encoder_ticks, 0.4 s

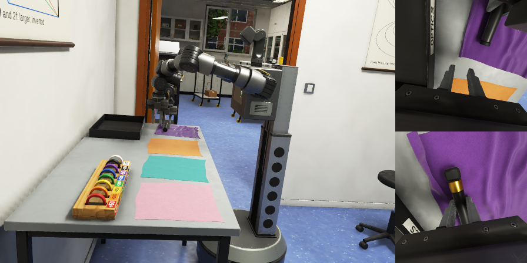R joints 106 2 -121 91 -60 15 92, 528 -51 22, 0 0 -100, -100 7 0, 23. L joints 108 5 -117 79 -68 22 72, 581 82 77, 0 0 -100, -100 5 0, 28. Torso joints 688. Base. Camera 546 1766 464, -11 -96 -25, -99 9 9
3249,2076,673,3081,1371,2219,3096,23,3274,2102,714,2946,1274,2302,2862,28,688,0,0,2048

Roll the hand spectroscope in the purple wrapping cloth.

3243,2074,668,3071,1374,2218,3084,19,3274,2102,713,2945,1274,2303,2861,28,688,0,0,2048
